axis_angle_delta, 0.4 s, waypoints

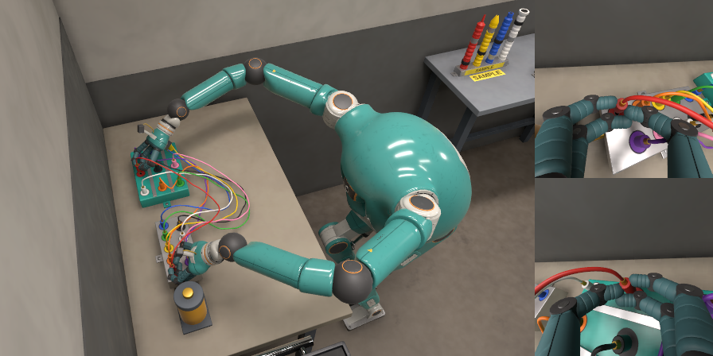R 784 -310 75, 74 42 -53, 28 -90 -33, 0, tips 0 -8 130, 12 14 133, -12 -3 127. L 748 85 74, 66 -38 -65, -32 -92 21, 0, tips 0 9 130, 12 -16 133, -12 3 127. Base. Camera 708 741 1162, -22 -61 -76, -94 33 0

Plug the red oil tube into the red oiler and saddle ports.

right position: 0.0 0.0 -0.2; rotation: 0.94 -0.33 -0.04 0.3; thumb: 0.0 2.0 -1.6; index: 0.0 -2.5 -1.5; middle: 0.0 -0.9 -0.7
left position: -0.2 0.0 -0.1; rotation: 0.61 0.79 0.00 4.7; thumb: 0.0 -1.3 -0.9; index: 0.0 1.8 -0.9; middle: 0.0 0.2 -0.2
base: 0.0 0.0 0.0
